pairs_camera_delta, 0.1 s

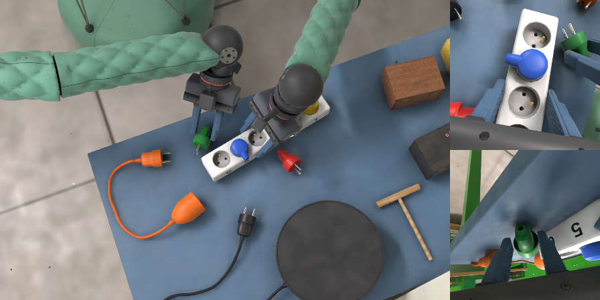R -45 -41 1648, -19 82 53, 95 30 -13, 35. L 63 -21 1629, -41 51 76, -52 -81 26, 54. Camera 2395, -5 -28 -96

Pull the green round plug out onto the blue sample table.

R: position x=+0 y=+0 z=+0 rotation rx=+0.1 ry=+0.1 rz=+0.0 grip=+9 | L: position x=+0 y=+0 z=+0 rotation rx=+0.2 ry=+0.1 rz=-0.1 grip=-10
